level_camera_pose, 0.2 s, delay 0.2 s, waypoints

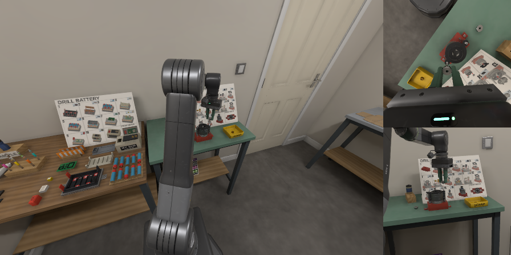R 114 421 674, 0 100 0, -90 0 44, 21. Base. Camera 1427, 0 59 80, 100 0 0
R528605419500600500410500544021 B500500500

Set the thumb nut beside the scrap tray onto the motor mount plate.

R529612418500600500411500546000
